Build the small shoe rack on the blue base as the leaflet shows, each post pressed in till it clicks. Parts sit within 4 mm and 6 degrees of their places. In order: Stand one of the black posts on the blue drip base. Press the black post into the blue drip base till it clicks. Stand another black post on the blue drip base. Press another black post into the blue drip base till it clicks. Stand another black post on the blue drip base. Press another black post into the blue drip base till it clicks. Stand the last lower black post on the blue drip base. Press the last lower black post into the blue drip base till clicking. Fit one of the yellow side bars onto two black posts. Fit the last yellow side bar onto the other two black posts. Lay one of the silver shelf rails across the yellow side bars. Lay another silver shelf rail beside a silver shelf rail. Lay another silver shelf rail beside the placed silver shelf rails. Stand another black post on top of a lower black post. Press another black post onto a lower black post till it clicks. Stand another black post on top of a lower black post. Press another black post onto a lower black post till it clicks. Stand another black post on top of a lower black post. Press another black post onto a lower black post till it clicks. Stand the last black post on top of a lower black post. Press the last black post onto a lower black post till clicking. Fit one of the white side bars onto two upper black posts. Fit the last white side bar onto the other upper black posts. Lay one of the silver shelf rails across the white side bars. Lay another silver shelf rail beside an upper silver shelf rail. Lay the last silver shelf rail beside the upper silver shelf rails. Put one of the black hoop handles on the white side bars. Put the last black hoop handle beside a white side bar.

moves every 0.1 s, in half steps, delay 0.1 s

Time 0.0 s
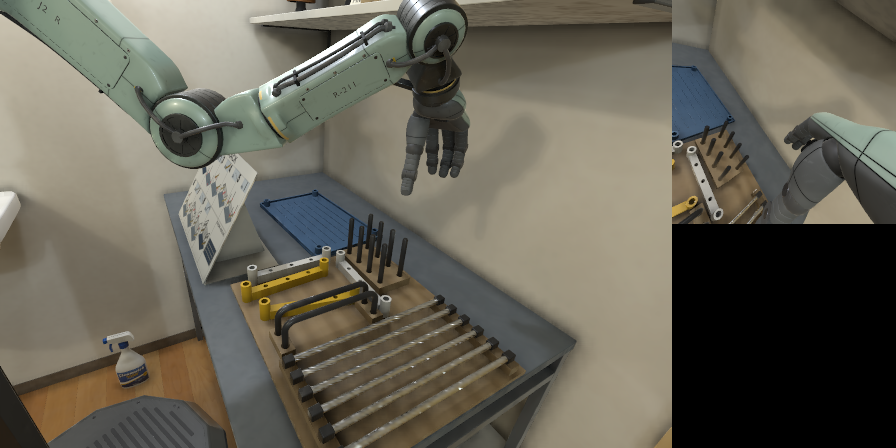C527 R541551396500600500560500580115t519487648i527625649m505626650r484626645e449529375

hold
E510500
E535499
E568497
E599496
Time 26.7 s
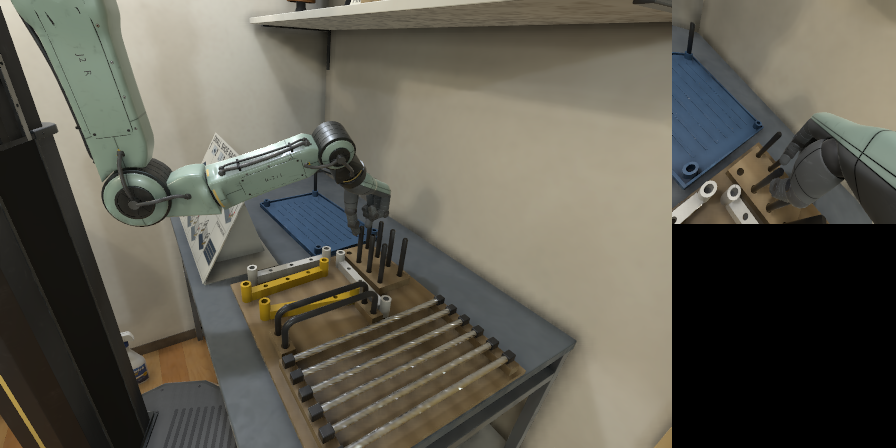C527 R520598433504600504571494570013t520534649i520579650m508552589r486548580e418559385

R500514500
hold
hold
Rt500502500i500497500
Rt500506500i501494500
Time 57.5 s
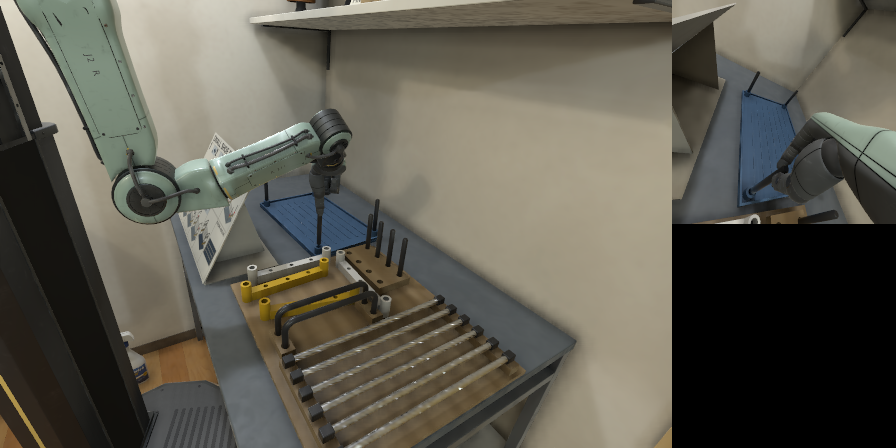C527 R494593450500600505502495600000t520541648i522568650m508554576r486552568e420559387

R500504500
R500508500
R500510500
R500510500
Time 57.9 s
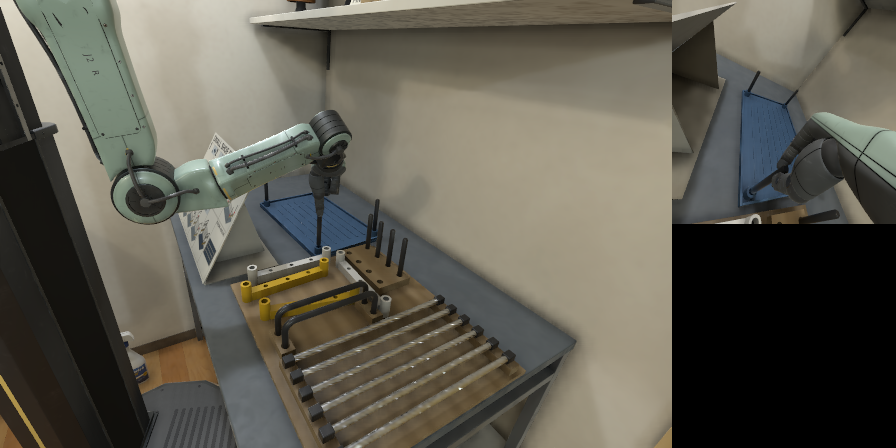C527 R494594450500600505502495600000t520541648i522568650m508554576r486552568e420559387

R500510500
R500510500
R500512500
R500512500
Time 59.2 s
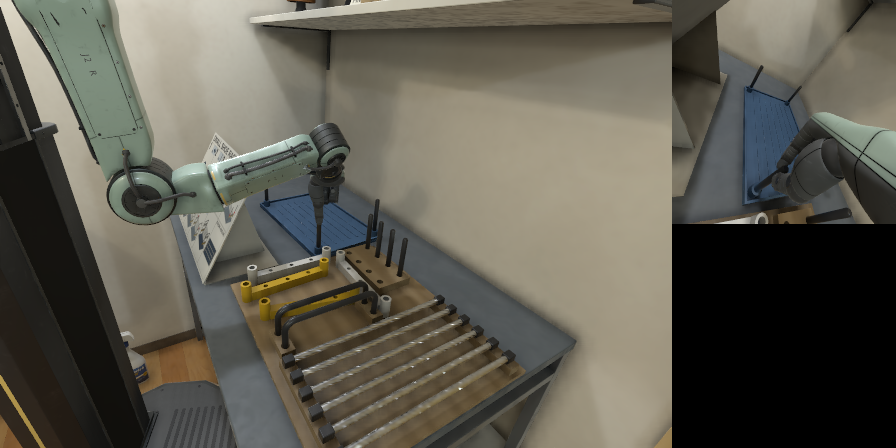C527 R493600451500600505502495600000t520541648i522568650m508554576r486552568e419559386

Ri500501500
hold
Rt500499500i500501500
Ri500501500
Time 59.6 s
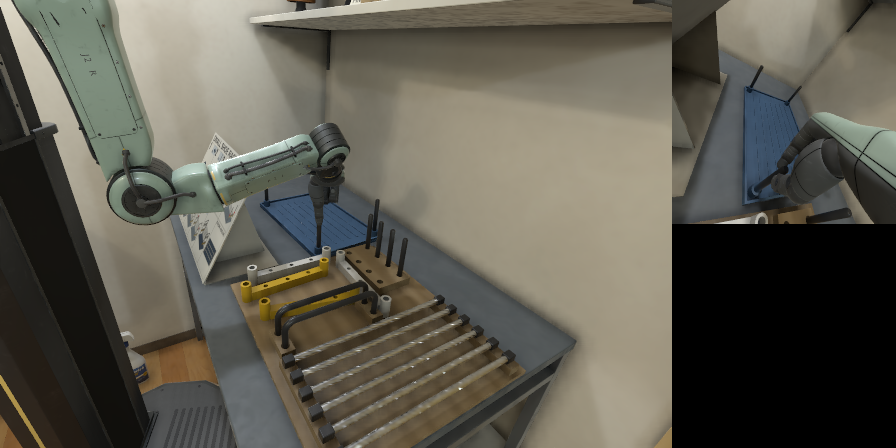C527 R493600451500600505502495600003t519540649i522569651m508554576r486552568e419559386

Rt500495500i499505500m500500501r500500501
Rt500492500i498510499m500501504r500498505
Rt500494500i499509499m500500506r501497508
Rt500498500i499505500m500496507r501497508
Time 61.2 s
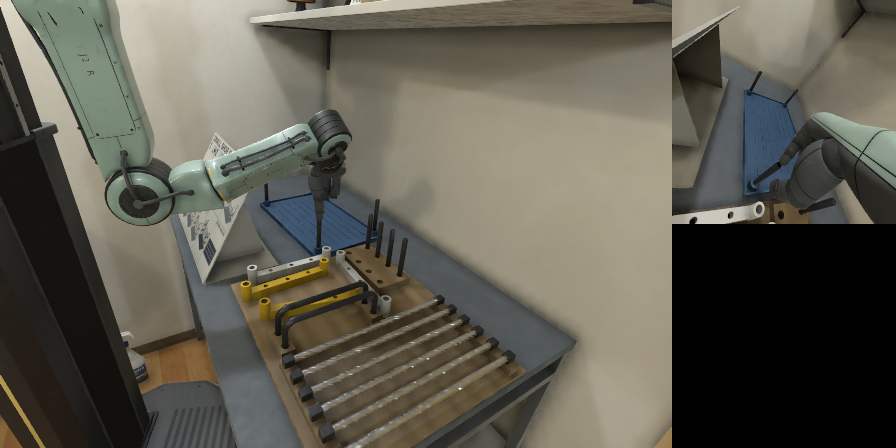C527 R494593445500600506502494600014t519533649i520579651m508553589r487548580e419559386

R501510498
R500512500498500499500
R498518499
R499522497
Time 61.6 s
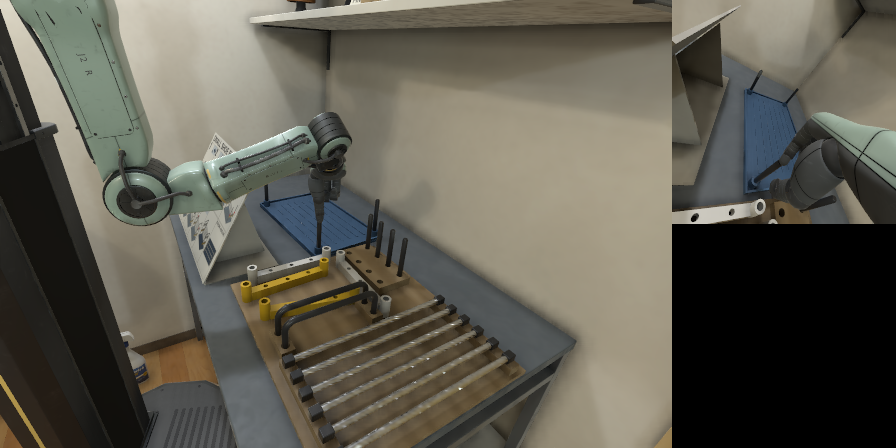C527 R494594444501600506502494600013t519533649i520578650m508553589r487548580e418559386

R499528497i500501500
R499532497
R499534497i500502500
hold
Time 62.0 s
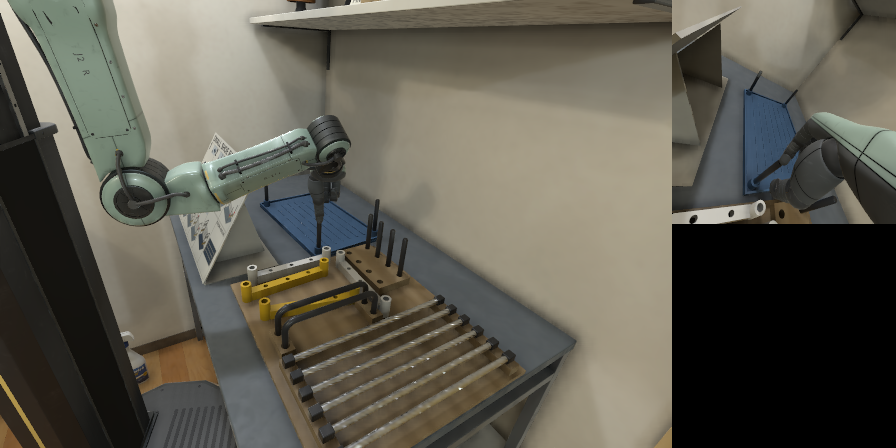C527 R494594445501600508502492600013t519533649i521578649m508553590r487548580e418559385

Ri500501501
hold
hold
R499514497i499501502
R498498499
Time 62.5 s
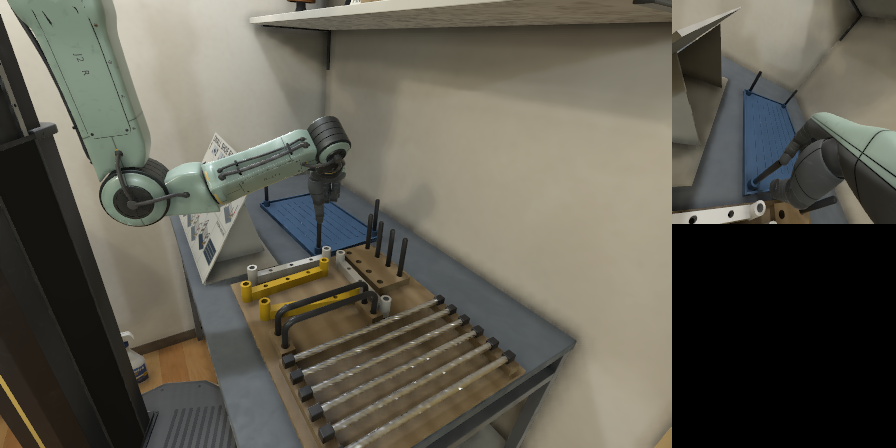C527 R494594444501600509502491600014t519533649i521579649m508553590r487548580e418559385

R501486503
R501478503
R499480502i500499499
hold
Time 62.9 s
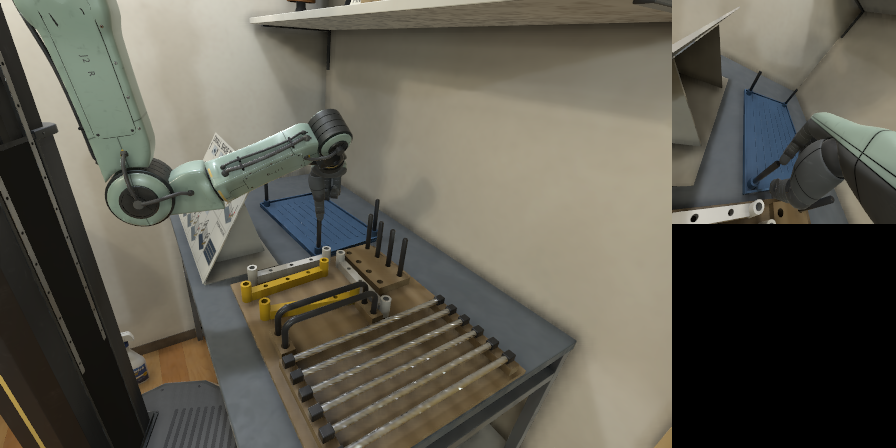C527 R494592444501600505502495600014t519533649i520580651m508553590r487548580e419560386

hold
hold
R500500500
R500490500e500490500
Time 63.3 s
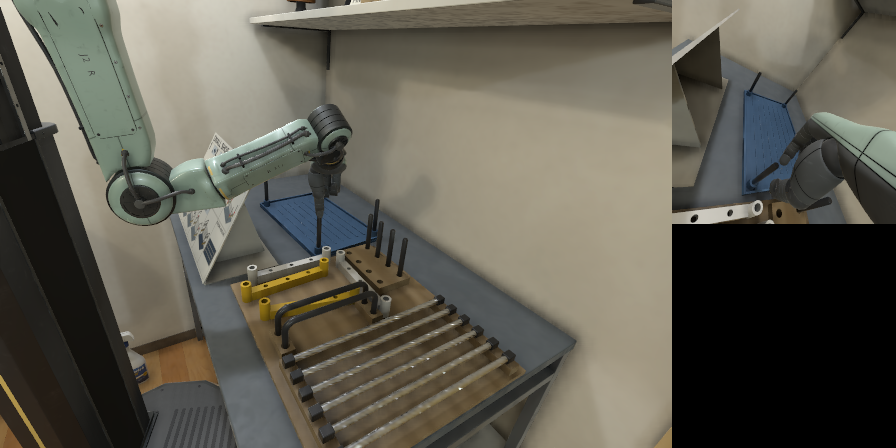C527 R494591444501600505502495600013t519533649i520579650m508553590r487548580e419559386

R500474500e500474500
R500460500e502462501
R500452500e502458501
R500450500e502458501
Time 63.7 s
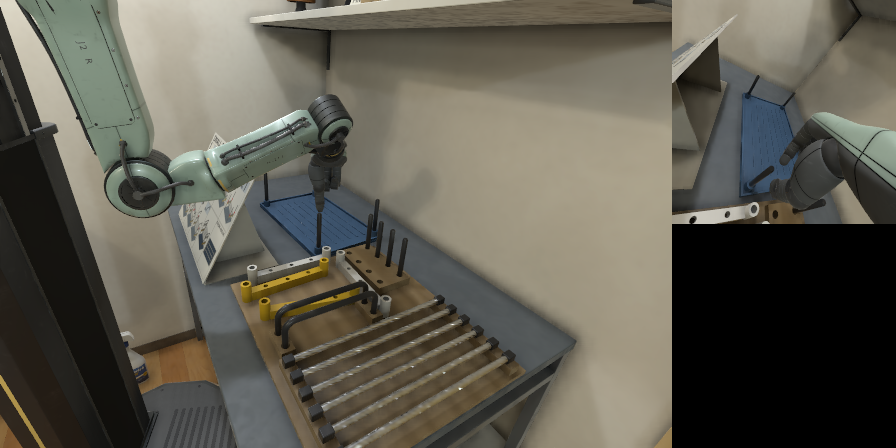C527 R494584444501600505502495600014t519533649i520579650m508553590r487548580e420552386

R498458499e502458501
R498472499e498460499
R500488500e498474499
hold
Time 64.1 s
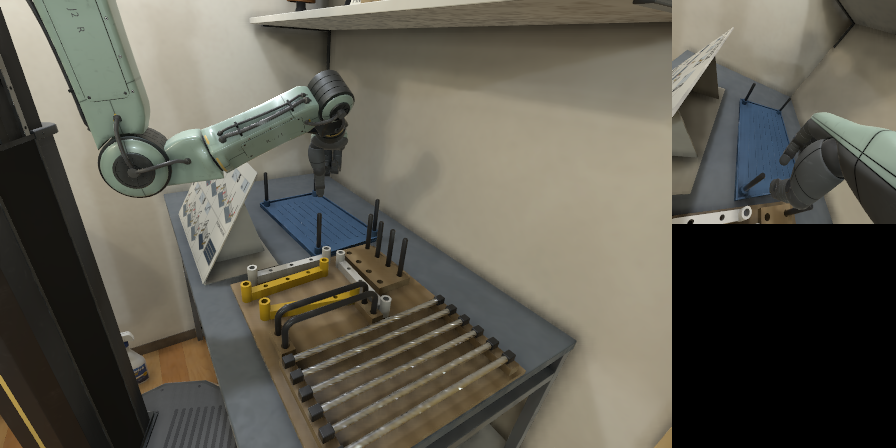C527 R493576444501600505502495600014t519533649i520579650m508553590r487548580e419545386

hold
hold
hold
hold
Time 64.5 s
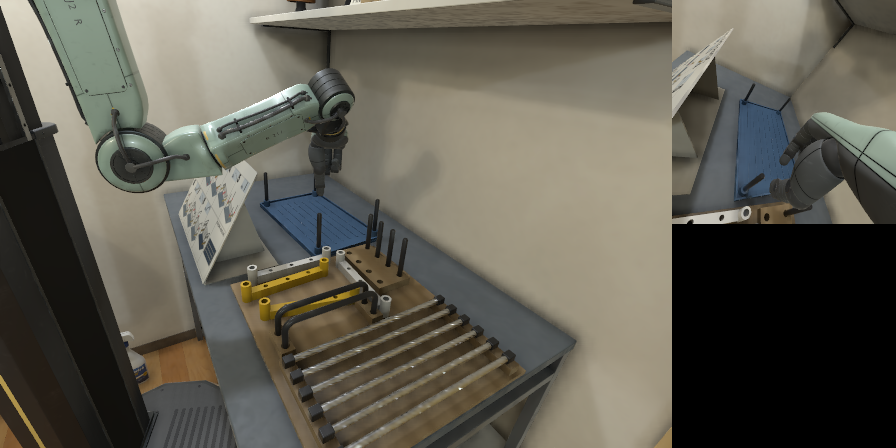C527 R494576444500600505502495600014t519533649i520579650m508553590r487548580e419544386

Rt500495501i500507502m500499505
Rt500482503i499522503m499503524
Rt500466501i506536501m498529549
Rt500461498i507535498m499557553
Rt500471496i507525496m501567534
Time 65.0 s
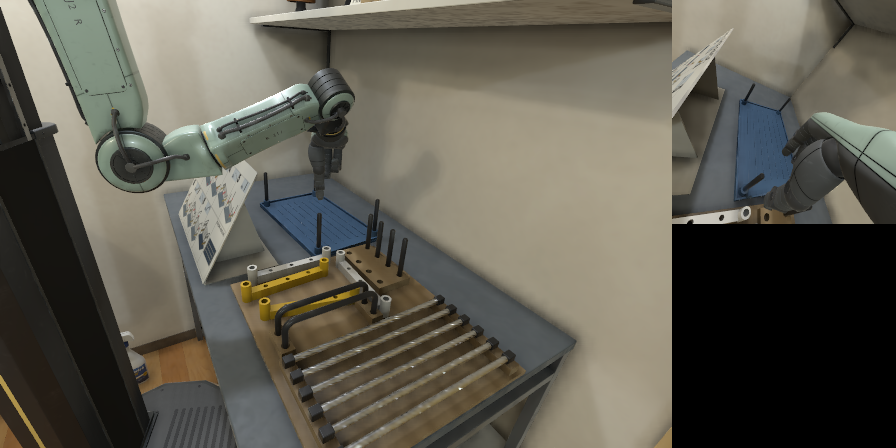C527 R494576444501600505502495600074t519503651i524613652m506577639r487548580e419544386

Ri506512497m502543510
Rm502523500
hold
Ri501503499
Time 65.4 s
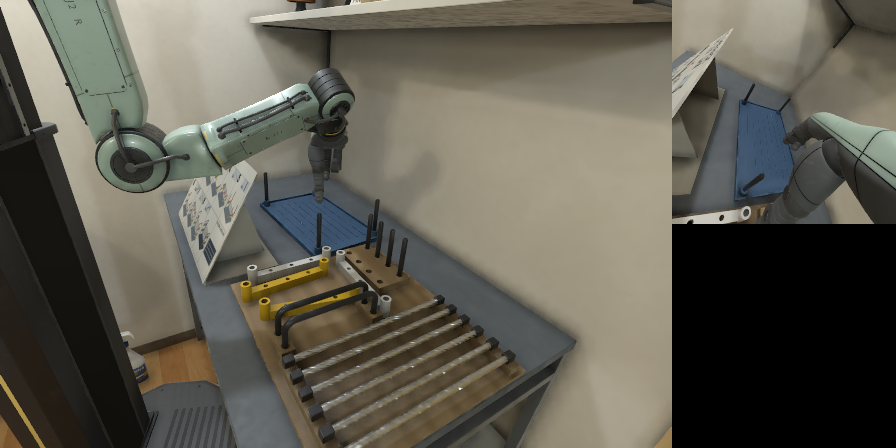C527 R494576444501600505502495600115t519488647i530622650m508623650r487548580e419544386

hold
hold
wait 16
R499492497501494498500
R497488492501488498500
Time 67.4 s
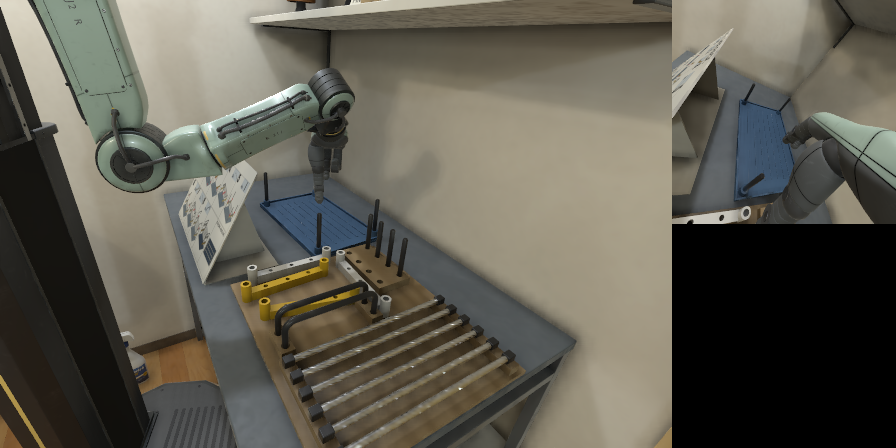C527 R493576444501600505502495600115t519488647i530623650m508626650r487548580e419544386

R493494482502482496500
R487506470503476497500t500506501i500499500m500498500
R479524458503470497500t500510501i500495500m500494500
R474544449505468498500t500512501i500493500m500491500
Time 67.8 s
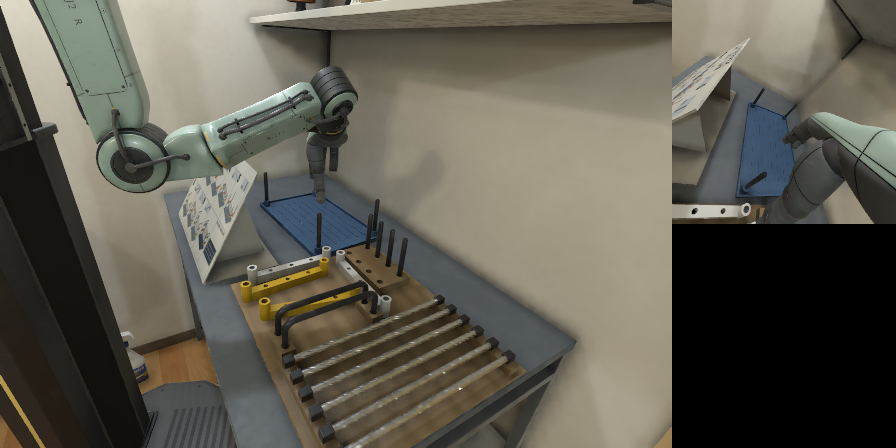C527 R492575441502600507489493599115t519489648i530623650m508626650r487548580e420544386

R469560445506468501500t500511500i501493499m500490500
R468568443506470502500t500511500m500489500
R468574444505474504500t500511500i500495499m500489500
R468576444504476506500t500511500i500493499m500489500
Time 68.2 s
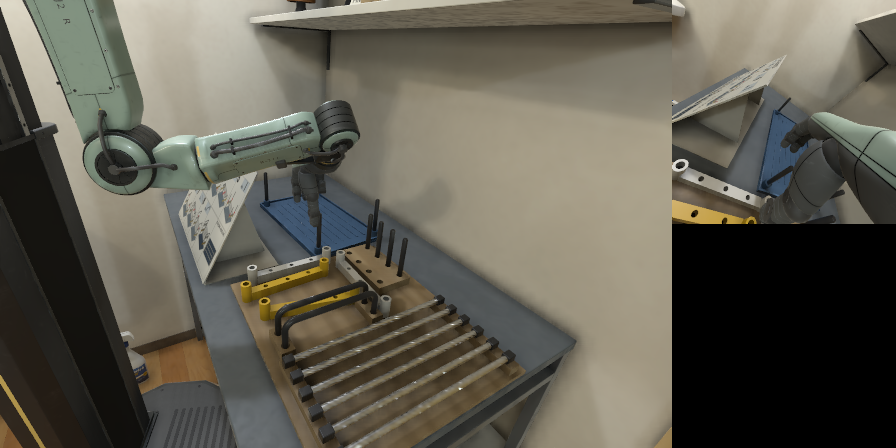C527 R485587429501599512465489593090t519504649i531612650m508614650r487548580e416545384

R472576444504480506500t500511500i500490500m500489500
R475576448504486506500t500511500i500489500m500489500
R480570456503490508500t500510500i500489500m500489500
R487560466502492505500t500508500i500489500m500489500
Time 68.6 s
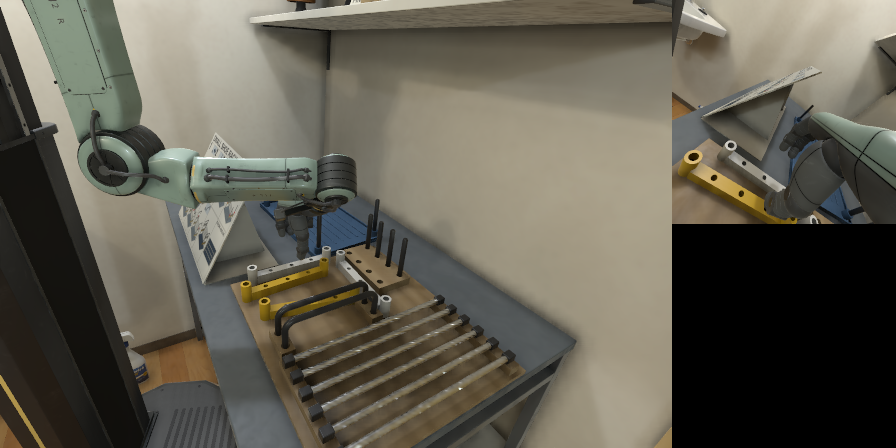C527 R479604417494598517453482586065t519517649i531602650m508600650r487548580e416545383

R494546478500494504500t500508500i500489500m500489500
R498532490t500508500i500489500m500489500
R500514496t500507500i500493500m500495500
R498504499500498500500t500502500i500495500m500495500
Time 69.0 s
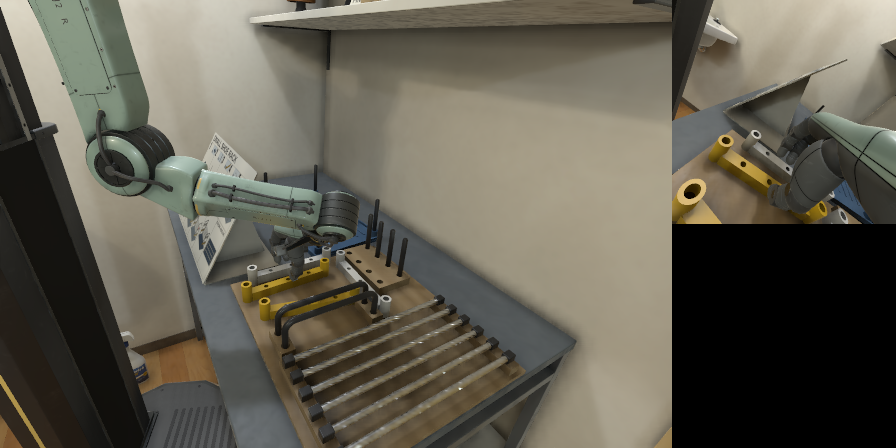C527 R477615412489598518450479584041t519527649i531588650m508586650r487548580e419544383

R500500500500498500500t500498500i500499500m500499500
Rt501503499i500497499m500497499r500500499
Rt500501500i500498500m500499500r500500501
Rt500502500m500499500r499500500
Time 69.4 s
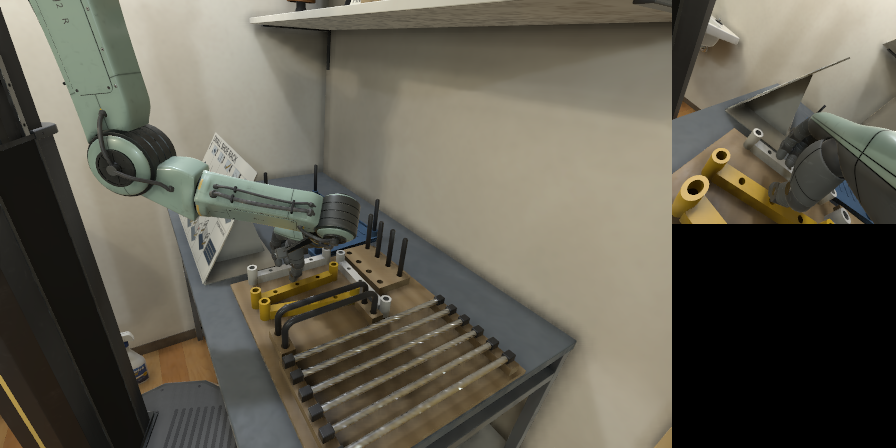C527 R477615412489598518449479583031t520531648i531582649m508581649r487548579e420544383

R500498500498500499500t500506499i500497500m500497500r500500498
R503496499494502499500t500500501i500499500m500500501r500500499
R509494495487502499500t500499500m500501500r501500500
R517496490482500496500i500501500
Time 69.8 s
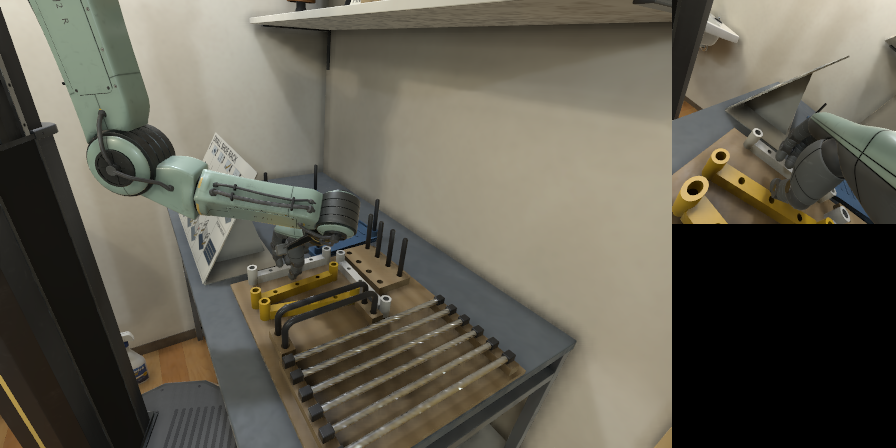C527 R477615411490598515449482584028t519533649i531580650m508580650r486548578e419544383

R521502487482500492500t500499500r500500501
R519508486485498489500
R514510489490496489500
R508510492494496489500
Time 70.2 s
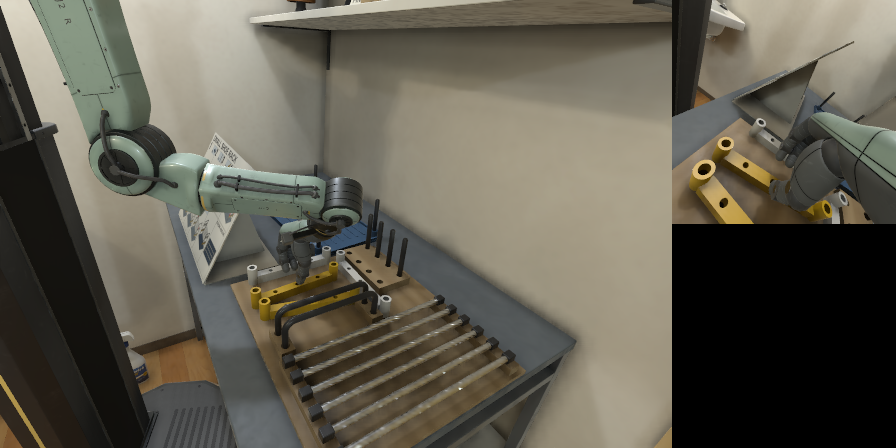C527 R481616408496600502448496585031t519531649i531581650m508581650r487548580e420544383

R502508496497498492500
hold
hold
R502500501
R502504501
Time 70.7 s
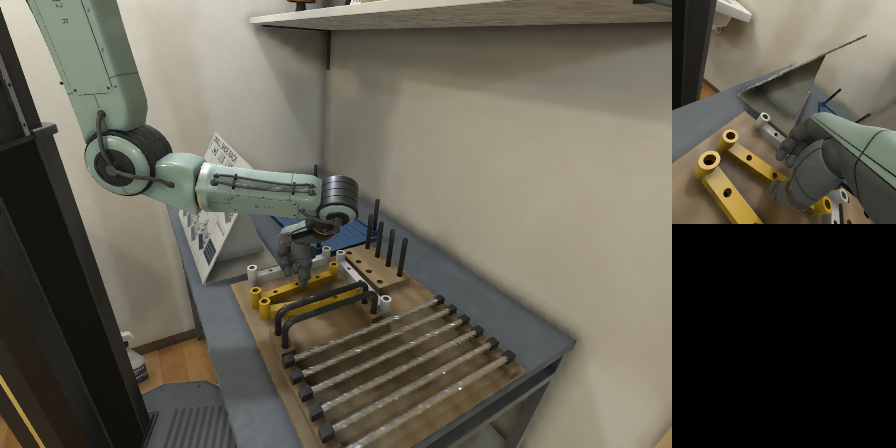C527 R482617407500600500447500585031t519531649i531581650m508581650r487548580e418545383

R500510500
R500512500
R500510500
R500510500
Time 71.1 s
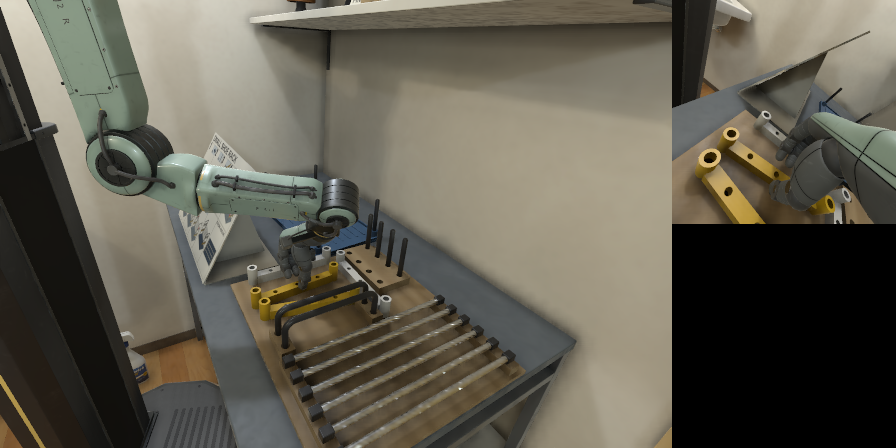C527 R482619407500600500447500585031t519531649i531581650m508581650r487548580e419544383

R500512500
R500512500
R500510500
R500510500
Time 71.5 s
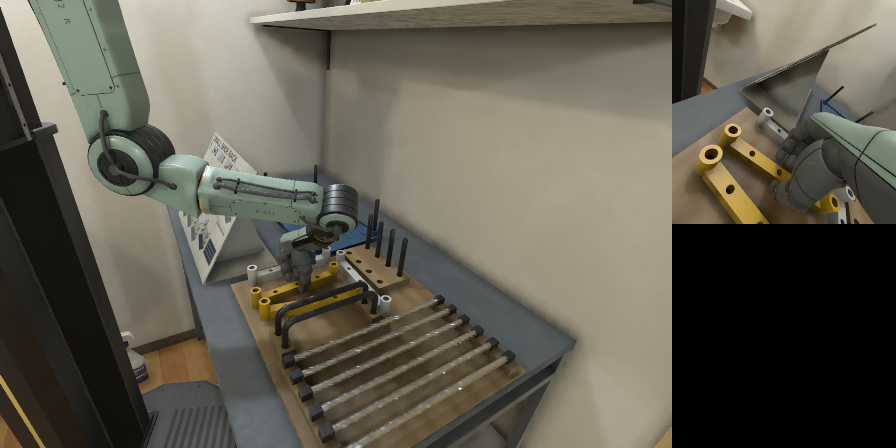C527 R482621407500600500447500585031t519531649i531581650m508581650r487548580e419544383

R500512500
R500510500
hold
R500502500
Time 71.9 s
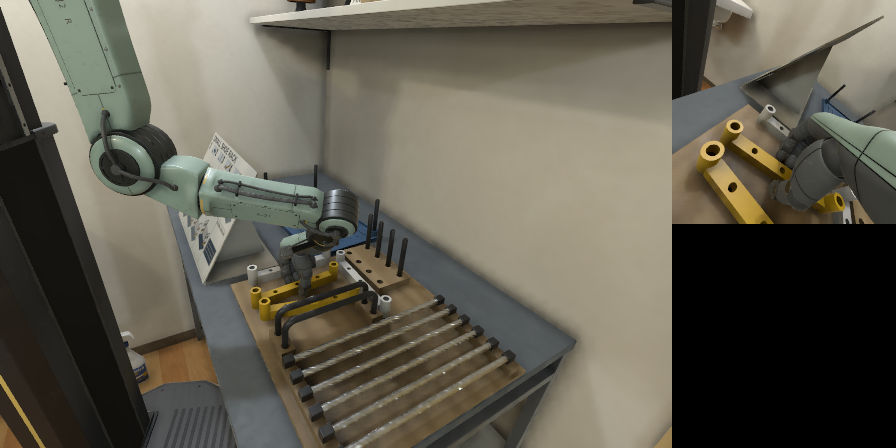C527 R482624407500600500447500585031t519531649i531581650m508581650r487548580e420544383

hold
hold
Rt500502500i500499500m500498500
Rt500505500i500496500m500496500
Rt500505500m500496500
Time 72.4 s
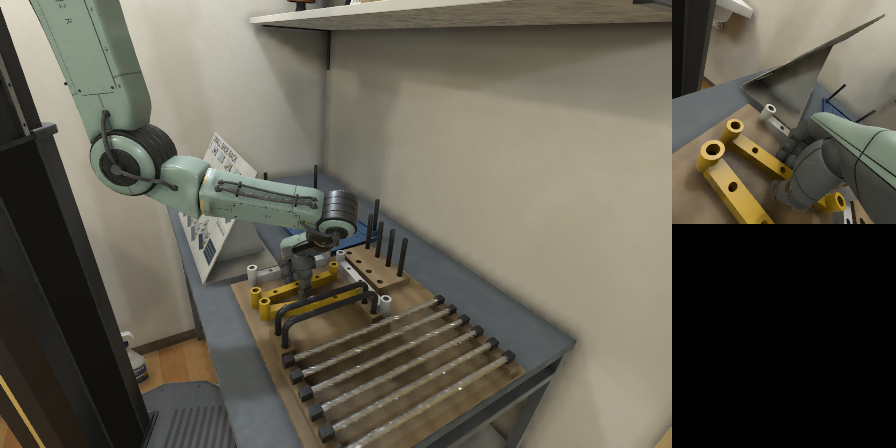C527 R482624407500600500447500585031t519531649i531581650m508581650r487548580e420544383

Rt500505500i500496500m500496500
Rt500504500i500496500m500496500
Rt500504500i500496500m500496500
Rt500499500i500495500m500496500
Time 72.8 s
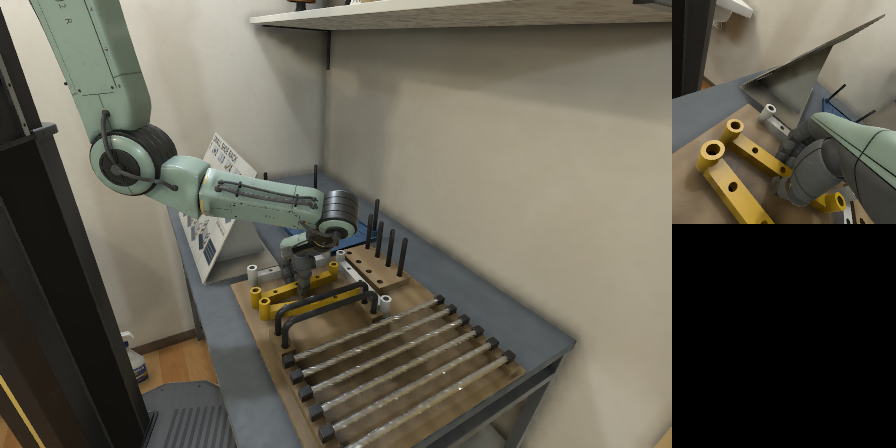C527 R482624407500600500447500585019t520537649i531575650m508575650r487548580e420544383

Rt500501500i500499500m500499500
Rt501509498i499497499m500497499r500500498
Rt502517495i499495498m500495497r500500496
R500496500t502520493i499492497m499493496
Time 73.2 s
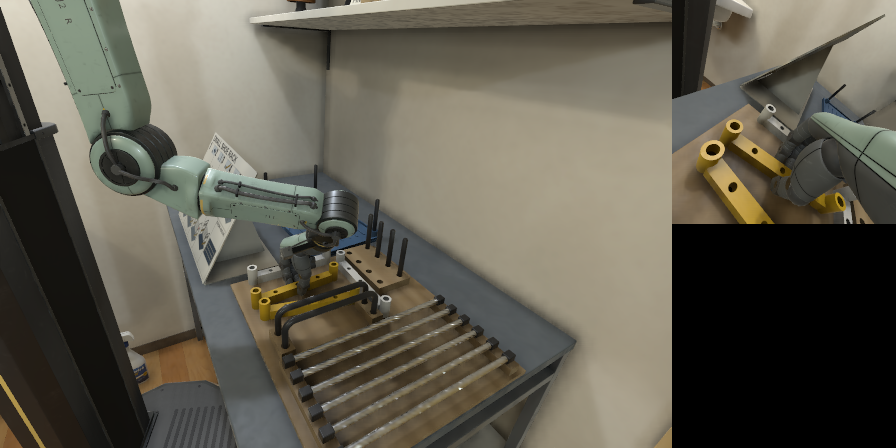C527 R482624407500600500447500585017t519537649i531574650m508574650r487548579e420544383

R500486500m499492496r500500496
R500472500498500499500i499490497m499491497r500500497
R497460501496500494500t501517495r500500497
R498448506495500491500r500501497
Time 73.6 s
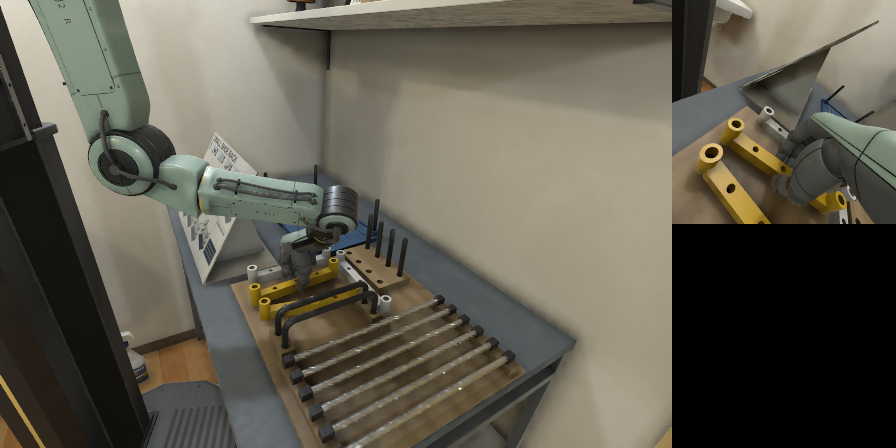C527 R482621407500600500447500585015t520540648i531574650m508574649r487548574e419544383

R501432513493502486500r500501497
R505420524490504483500
R507414540490504483500t502518494r500501497
R508414556492504483500
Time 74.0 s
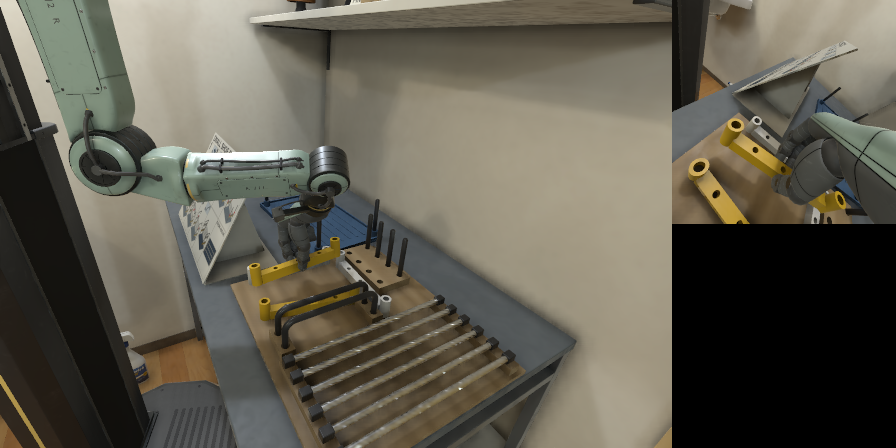C527 R483606410511599494449511585015t519540648i531573650m508574650r487549571e411545383

R510426572493504486500
R513438584492502488500i498491497r500502498
R514450593494502489500
R511462601498502490500
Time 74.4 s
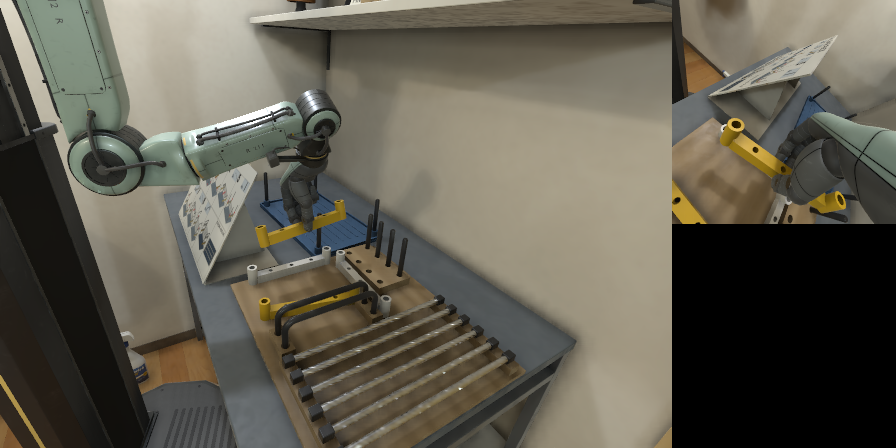C527 R486589425522597486453523585015t520540648i531573650m508574650r487551568e412545384

R507474604499502493500
R505480605500500496500
R502486606501500498500
R499494607501500498500
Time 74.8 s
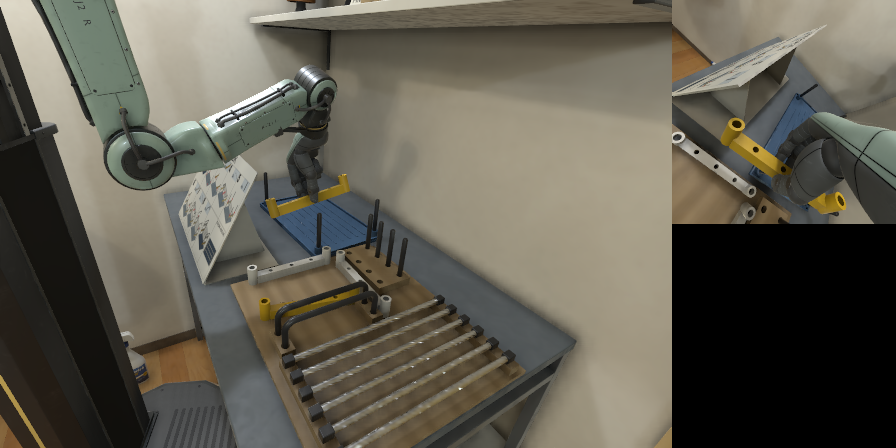C527 R487583447528595483455528585015t520540648i530574650m508574650r487552567e420544389

R497498608
R495502607
R490504607504500502500
R489506606505500504500
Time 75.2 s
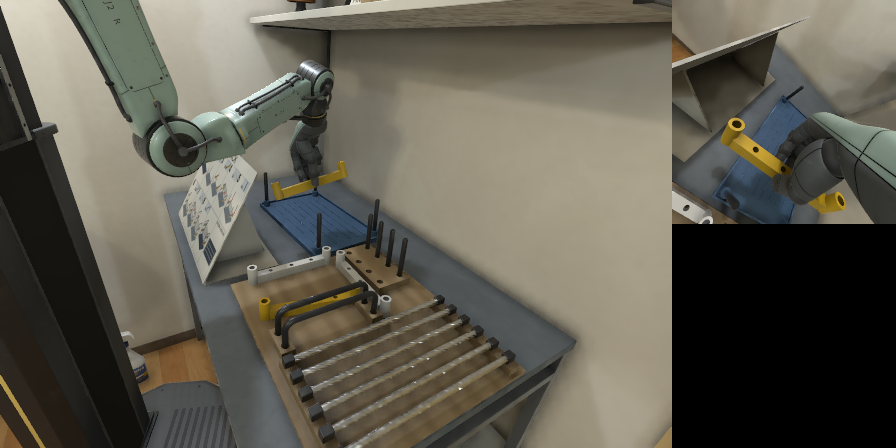C527 R487582470528594482456529585015t520540648i530574650m508574650r487552567e428542400

R487510605507498505500
R485512605507498505500
R481512603506498507500
R478512601506498507500
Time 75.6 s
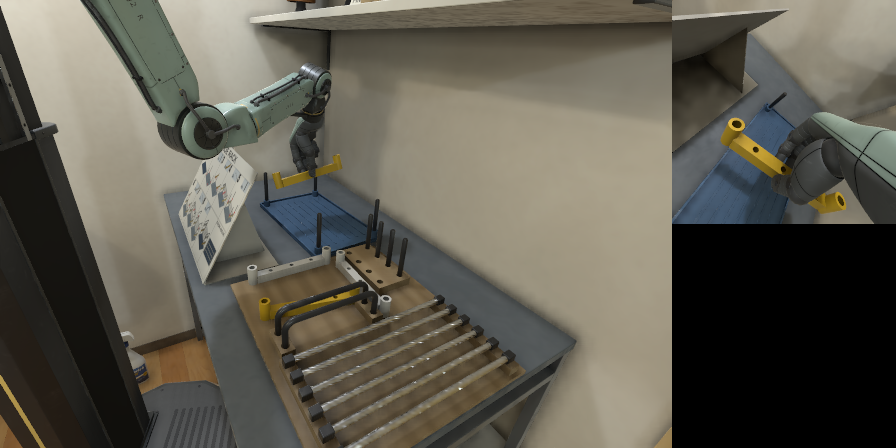C527 R483584494525595485454526585015t520540648i530574650m508574650r487552567e434537413

R475512603507498509500
R471512601509498510500
R470512598509498510500
R465510596510498513500
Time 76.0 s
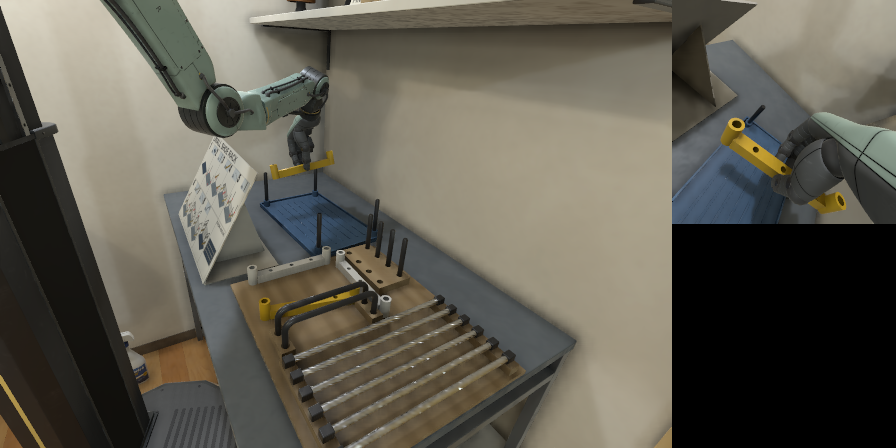C527 R476587519518598489451519585015t520540648i530574650m508574650r487552567e440528431

R462504592511496514500
R462502582511496516500
R470500554512496518500
R483502523513498516500t501518494m500491496
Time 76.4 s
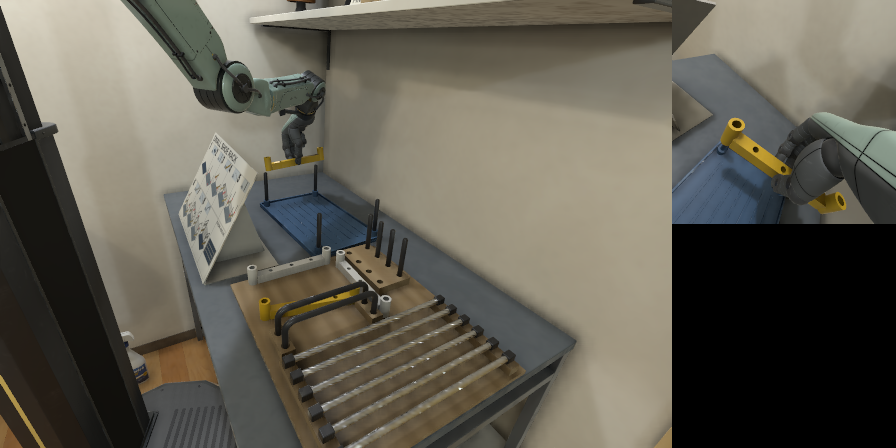C527 R468588538508600495448509585015t520540648i530574650m508574650r487552567e443519443

R494512504510498513500
R502518496
R503512497
hold
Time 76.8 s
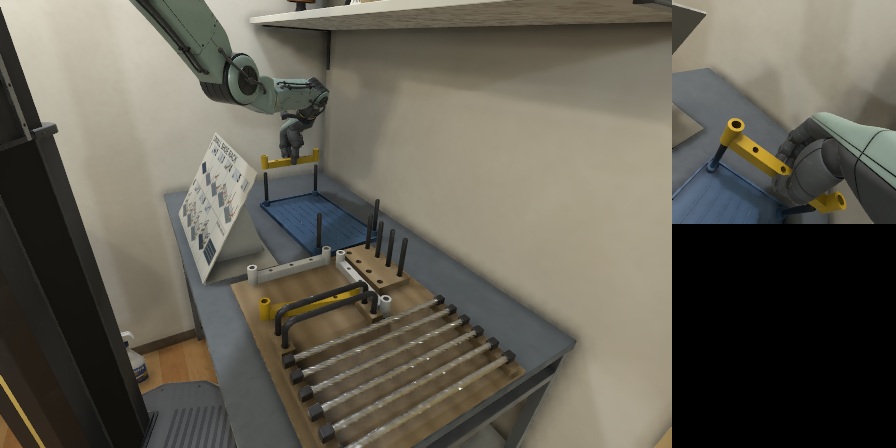C527 R466590540501600500446500584015t519540648i530574650m508574649r487552567e444518443

hold
hold
R499502497503500503500
R499504497505498504500
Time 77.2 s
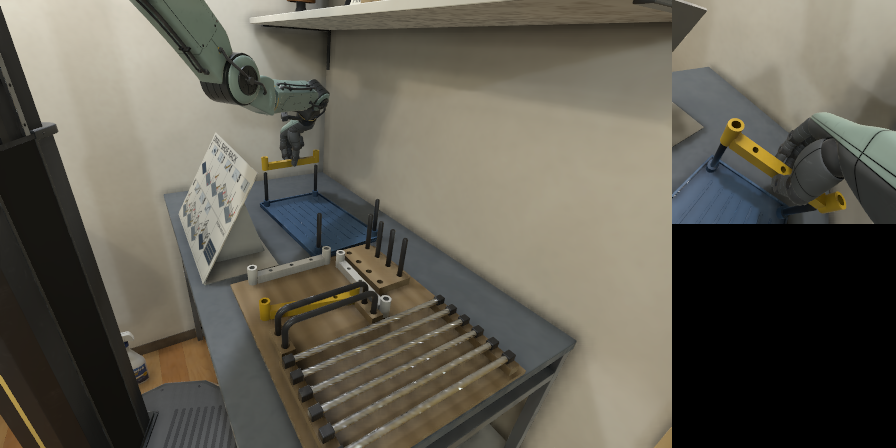C527 R466591540501600500446500584015t519540648i530574650m508574649r487552567e444518443

R501506498503498503500
R500506500
R500506500
R500506500
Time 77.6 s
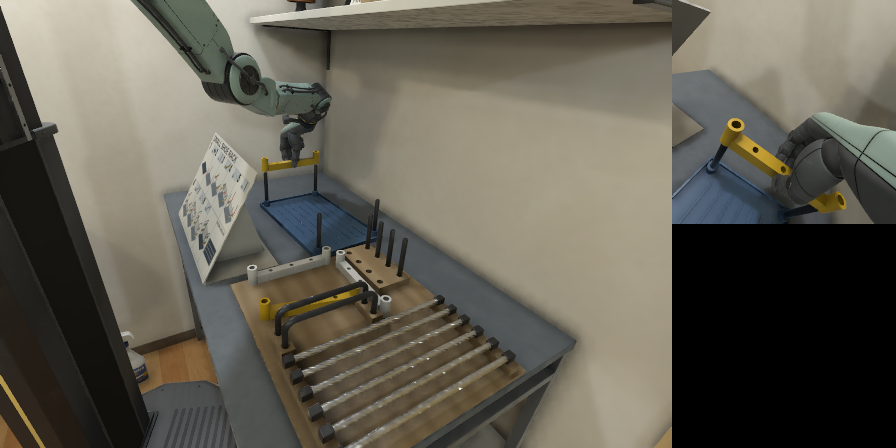C527 R466592540498600502446497584015t519540648i530574650m508574649r487552567e445518443

R500504500
R501506498
R501508498
R500506500
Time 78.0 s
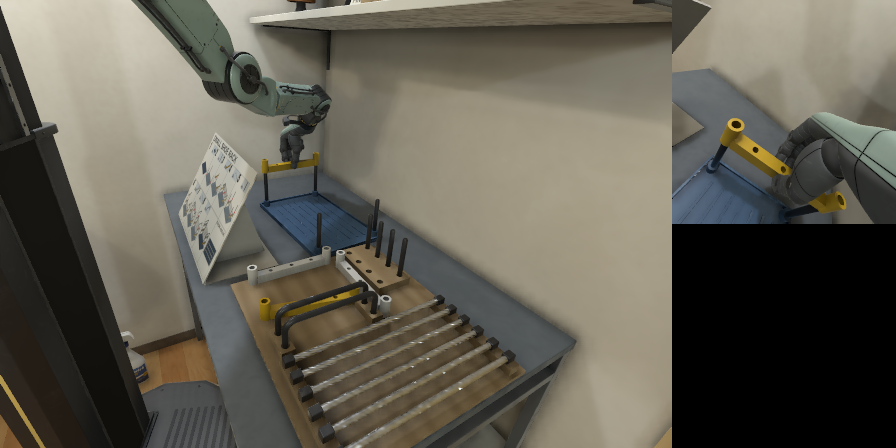C527 R466593540498600502446497584015t519540648i530574650m508574649r487552567e446518443

hold
hold
R500504500
R500510500
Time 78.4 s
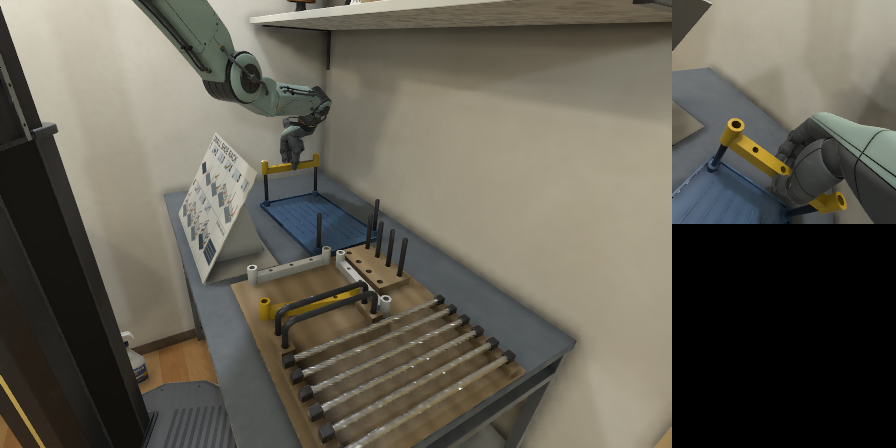C527 R466594540498600502446497584015t519540648i530574650m508574649r487552567e446517444

R500512500
R500512500
R500510500
R500508500t500513496i499493498m500493497
